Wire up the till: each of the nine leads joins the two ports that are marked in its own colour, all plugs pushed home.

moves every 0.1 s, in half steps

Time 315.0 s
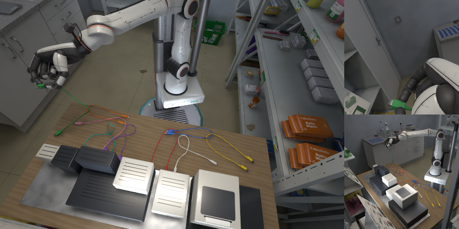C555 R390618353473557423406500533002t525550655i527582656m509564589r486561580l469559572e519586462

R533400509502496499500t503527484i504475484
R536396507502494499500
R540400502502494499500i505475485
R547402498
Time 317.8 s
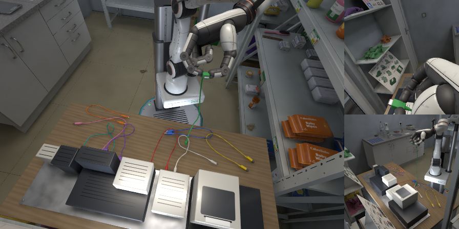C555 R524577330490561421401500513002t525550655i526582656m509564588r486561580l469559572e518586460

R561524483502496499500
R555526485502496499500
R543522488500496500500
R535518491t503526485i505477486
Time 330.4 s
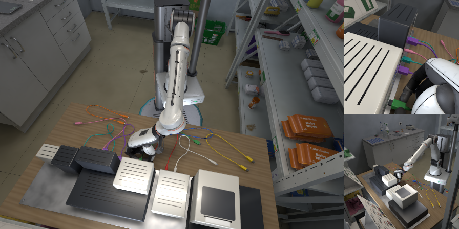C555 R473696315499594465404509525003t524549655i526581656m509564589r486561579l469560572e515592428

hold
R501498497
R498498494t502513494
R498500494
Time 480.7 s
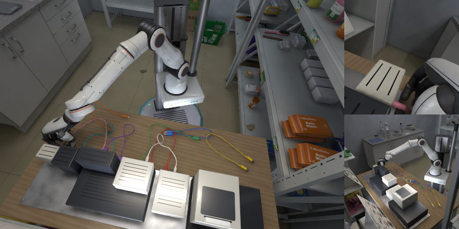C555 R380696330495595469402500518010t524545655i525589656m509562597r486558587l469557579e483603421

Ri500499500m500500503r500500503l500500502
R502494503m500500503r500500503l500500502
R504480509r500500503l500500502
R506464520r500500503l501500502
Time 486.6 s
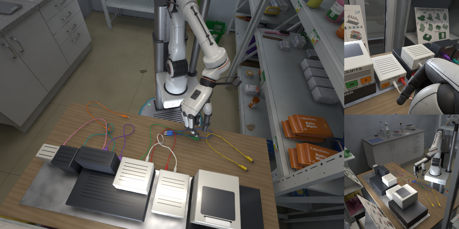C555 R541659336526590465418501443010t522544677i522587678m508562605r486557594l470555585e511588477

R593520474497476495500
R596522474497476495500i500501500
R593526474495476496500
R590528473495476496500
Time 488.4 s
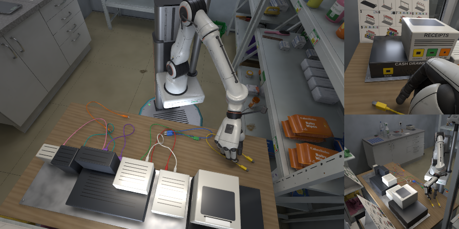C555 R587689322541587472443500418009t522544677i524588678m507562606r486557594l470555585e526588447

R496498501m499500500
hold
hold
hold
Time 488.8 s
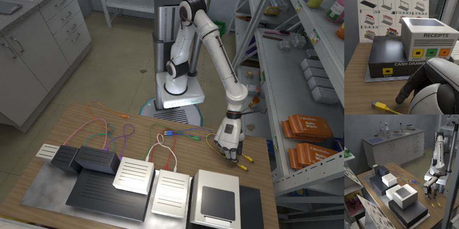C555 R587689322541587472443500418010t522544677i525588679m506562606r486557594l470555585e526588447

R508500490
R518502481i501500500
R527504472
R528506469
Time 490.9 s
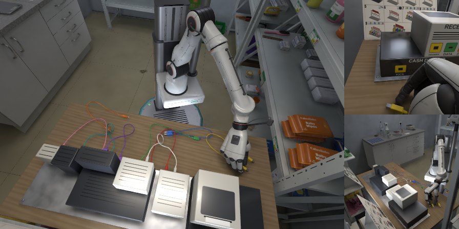C555 R595698313540587471442500419009t520545676i526588679m506562606r486557594l470555585e535592435

hold
hold
Rt501502500i499500500
Rt501504501
hold
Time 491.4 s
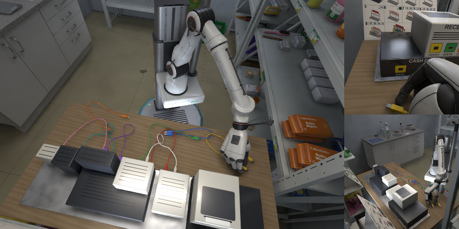C555 R595698313540587471442500419006t521547677i526587678m505562606r486557594l470555585e535592435

Rt500504500i500498500m499500500
Rt500505500
Rt500505500i501498501
Rt500505500i501498500m499500500
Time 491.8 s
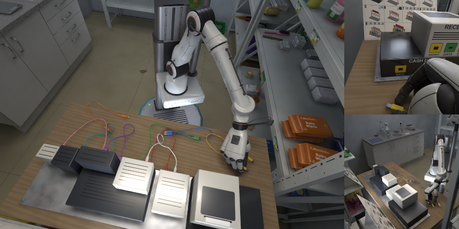C555 R595698313540587471442500419000t522552677i527585678m504562606r486557594l470555585e535592435

Rt500505500i501497500
Rt500505500i500496500
Rt500503499i498497499m501500499
Rt501508497i499492497m502500496r500501497l500501497
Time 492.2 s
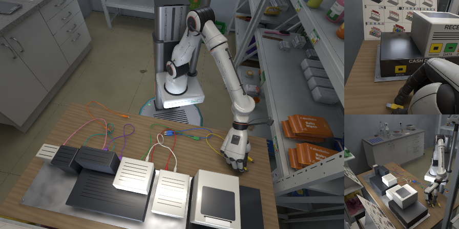C555 R595698313540587471442500419000t521555677i527584679m505562605r486557594l470555584e535592435

Rt501513495i499487495m503499495r500500496l501500496
Rt502514495i500487495m502500495r500500496l501501496
Rt503514495i500486495m501500495r500500496l501501496
Ri500486495m501500496r500500496
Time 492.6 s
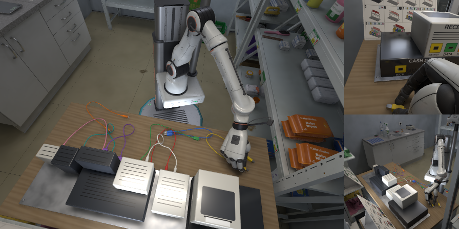C555 R595698313540587471442500419000t520556676i526583678m507562598r486557588l470557579e535592435

Rm501500496r500501496l500501497
Rm501500496r500501496l500501497
R498492501t503516495i500484495m501500496r499501496l500501497
R498472501t504518494i501482494m501500496r499501496l500501497
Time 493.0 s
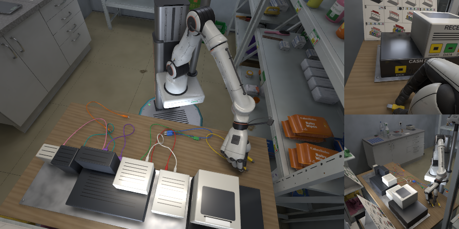C555 R595697313540587471442500419000t520556676i525583678m508562594r486558584l470558576e535592435

R494452502502502499500m501501496r499501497l500501497
R485450503505508489500t505519493i502482493r500501497
R477464501510512479500m500502498r500502498
R472476502514516474500
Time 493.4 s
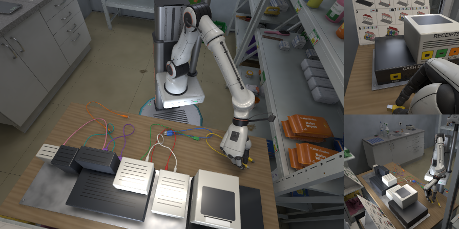C555 R592688313547584472437510423000t520556676i523583678m509564590r486560580l469559573e531590439

R474482501513518472500
R475486502513518472500
R475488502514518474500t503518494r499501499
R476490504513518472500t503515495i502484494m500500499
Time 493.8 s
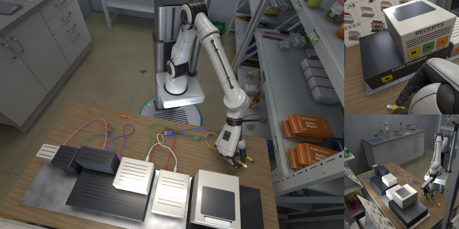C555 R588685313560575472431531435000t519556676i523583678m509564589r486560580l469559573e527589441

R476490504513518472500t503517494i502482494
R476492504514518474500
R478494503514516474500t503515495i503484495
R478494503513516472500t503517494i503482493
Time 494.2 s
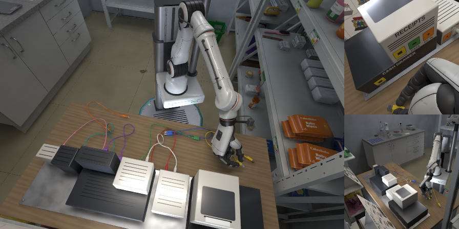C555 R584683313569566470431548446000t519556676i523583678m509564589r485561579l469559572e525588443

R478494503513518472500
R479494504513518472500t502516495i502483494
R479494504514518471500t502514496i502485495
R479494504513518472500t503516495i503483494
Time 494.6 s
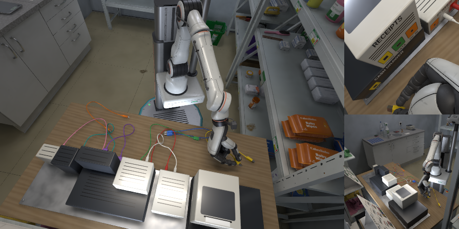C555 R579681314578551464438569463000t519556676i522583678m509564589r485561579l469559572e523588444

R479494504514518474500t503518494i503481493
R482494505514516474500
R481494503513516472500t503516495i503483494
R481494503513518472500t503518494i504481493
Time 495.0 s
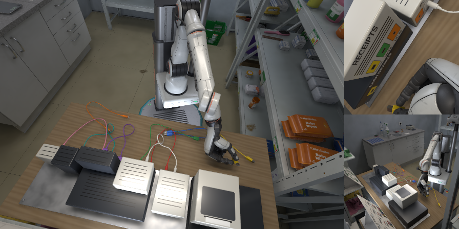C555 R576680314582539458449584479000t519556676i523583678m509564589r485561579l469559572e521588445

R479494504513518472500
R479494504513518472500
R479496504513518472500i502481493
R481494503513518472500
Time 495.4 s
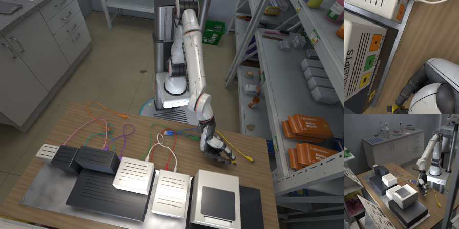C555 R571678314582526449466594493000t518557676i524583678m509564589r485561579l469559572e520587446

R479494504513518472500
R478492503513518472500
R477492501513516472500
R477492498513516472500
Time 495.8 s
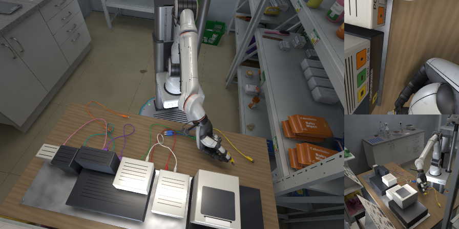C555 R567676314579514440486599506000t519562675i524577676m509564588r485561579l469559572e519587447

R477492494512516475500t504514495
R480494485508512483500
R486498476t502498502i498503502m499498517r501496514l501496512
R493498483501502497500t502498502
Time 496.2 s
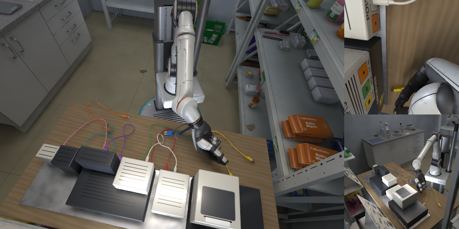C555 R563675310575510435497599512000t519561675i524578677m509563592r486559582l469558575e518588444

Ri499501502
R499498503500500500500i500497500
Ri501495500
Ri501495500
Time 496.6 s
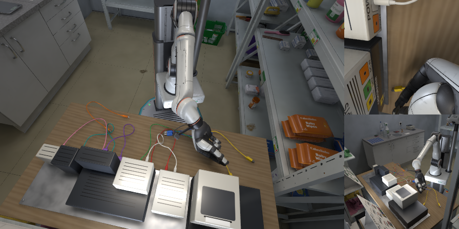C555 R563675310575509435498599512000t521559677i523578679m508562605r486557593l470555584e518588443

R502494506t501503499i500498499
R506484520499500503500t501498499i500502499
R510480529499498510500t501491499i499509499
R513490523497494521500t500486500i498511500
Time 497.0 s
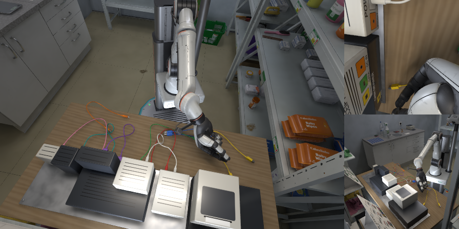C555 R564673314575513436492599511000t522554676i523582678m508562605r486557593l470555584e518587448

R512504511498490530500i499509500
R512508504497488536500
R511506502497490536500
R511506502497490536500
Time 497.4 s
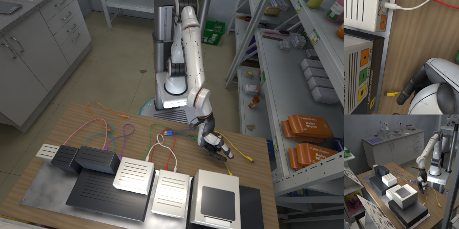C555 R567675315575531441467594508009t521545677i522587678m509562606r486557593l470555584e519587450

R510506501497490536500
R510506501497490536500
R510506501497492536500
R510506501497492536500
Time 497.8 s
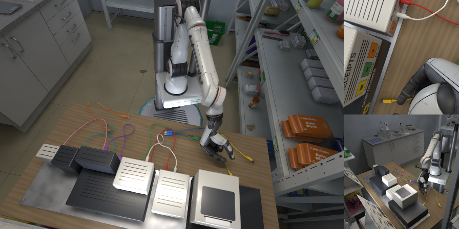C555 R569678315569549446443582502009t521545677i522588678m509562606r486557593l470555584e521587448

R510506501496490537500
R510506501496490537500
R511506502497490536500
R511508502499492534500
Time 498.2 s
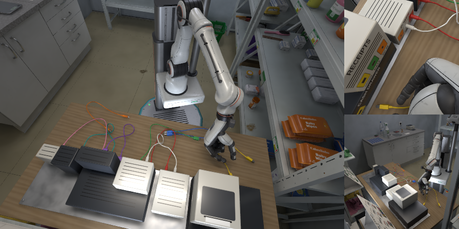C555 R571680315559563450425566495009t521545677i522588678m509562606r486557593l470555584e523588446

R513508501496492534500
R513508501496490534500
R513508501497490536500
R513510501497490536500
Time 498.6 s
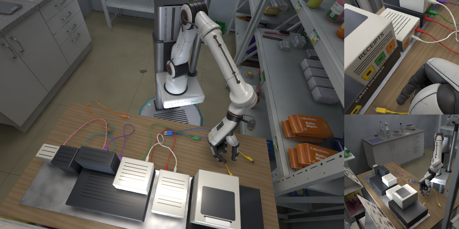C555 R573682315544576452411545488009t521545677i522588678m509562606r486557593l470555584e528589441

R514510503496490537500
R514512503495490535500
R516512502496490534500
R516516502496490534500
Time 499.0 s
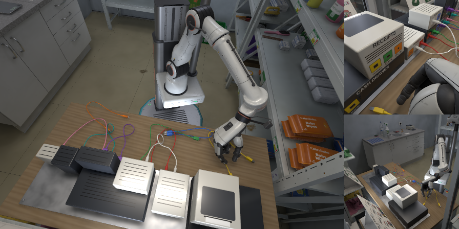C555 R575685315527584453404519479009t521545677i522588678m509562606r486557593l470555584e534591437

R514516503497492531500
R509516503497494524500
R506512501498496516500
R503508501m499499500
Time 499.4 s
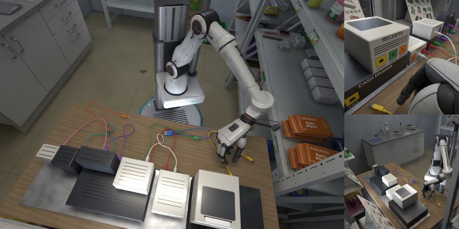C555 R577689316513587453403500474009t521545677i522588678m508562606r486557593l470555584e540593433

R499502503498500501500i500501500
R497498502
Ri500501500
R498498497i500501501
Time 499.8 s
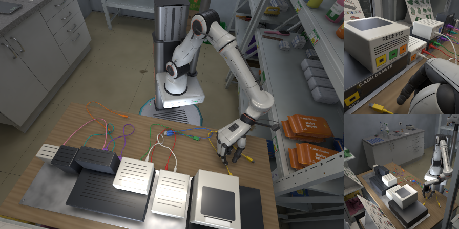C555 R577689316513587452403500474009t521545677i523587678m508562606r486557593l470555584e540594433

R502500484m499500499
R504502471i500501500
R505504461i501500500
R505508458
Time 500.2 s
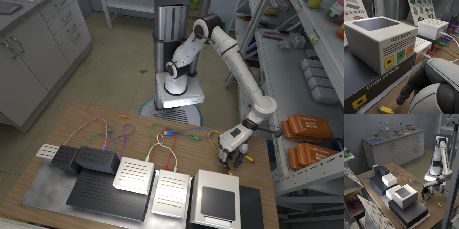C555 R578690309513587453403500474009t521545677i524587678m507562606r486557593l470555584e542596429

R505516461
R503524469i501501500m499500500
R500528486
R499524498i501501500
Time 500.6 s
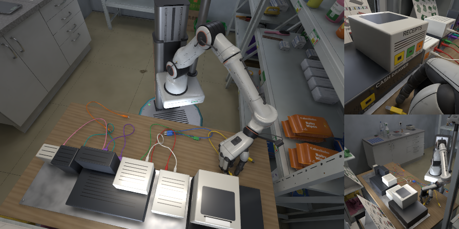C555 R579696303513587453403500474009t521545677i525587678m506562606r486557593l470555584e545599423

R498514504
R499508503
R498504501
Ri500501500
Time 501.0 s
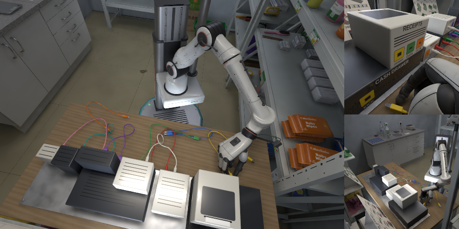C555 R579698303513587452403500474009t521545677i526588678m506562606r486557593l470555584e546600422

hold
R498498501
hold
Rm499500500
hold
R498500501
R498502501i501500500
hold
Rm499499500
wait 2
R497498502i500501500
R497494502
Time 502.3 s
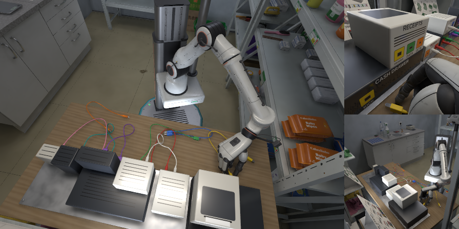C555 R579698303513587452403500474009t522545677i527587678m505562606r486557593l470555584e546600422

Ri501501500m499500499
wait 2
Rm499500500
Rt500503500i499502500
Rt500505500i499500500
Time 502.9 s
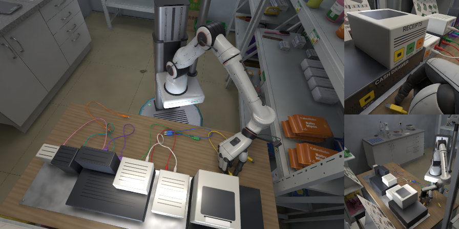C555 R579697303513587452403500474008t521546677i528588678m504562606r486557593l470555584e546600422

Rt500505500m499500500
Rt500505500
Rt500505500i501499500
Rt500504500m498500500
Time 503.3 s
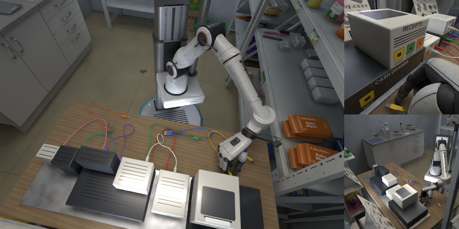C555 R579697303513587452403500474001t522553677i529587678m503562606r486557593l470555584e546600422

Rt500504500i501498500
Rt500504500i501498500m498500500
Rt500505500i499498500m501500500
Rt500502499i497501500m502500500
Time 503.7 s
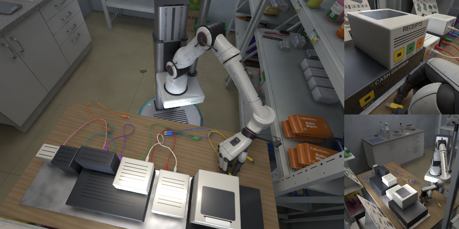C555 R579697303513587452403500474000t522556677i530586678m503562606r486557593l470555584e546600422

Rt500506497i497495498m503500497r500501498l500501498
R498498501t501511496i498489496m503499495r500500496l501501496
Rt501512496i499486496r500500496
Ri499487496m502500495r500500496l501501496
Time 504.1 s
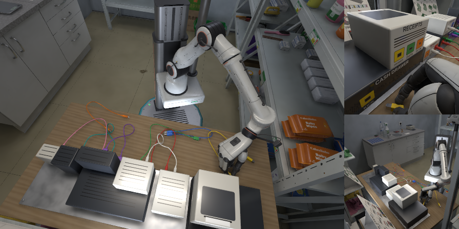C555 R579697303513587452403500474000t520558676i527585678m506561601r486557589l470556581e546600422

Rm501500495r500500496l501501496
Ri499488496m501500496r500501496
Rm501500496r500501496l500501497
R499494503t503514495i500485495m501500496r499501496l500501497
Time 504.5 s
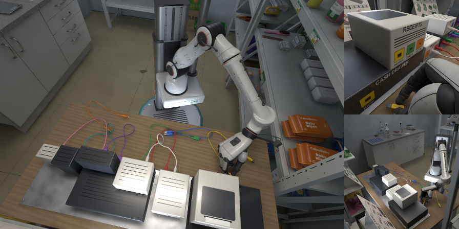C555 R579697303513587452403500474000t520558676i525585678m508561596r487558585l470557577e546600422

R498474504t503516494i501483494m501500496r499501496l500501497
R497452502501500497500t503517494i501482494m501501496l500501497
R491450504500502486500r500502498
R484464508501506473500m501502498r500502498l500501498
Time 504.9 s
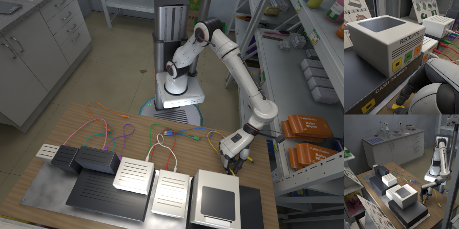C555 R579689304518586452403507475000t518558676i524584678m509563590r486559581l469559573e543597425

R479476509502508467500
R481482508501506466500i502482493m500501499r499502499
R482486509501506466500
R483486511503508464500
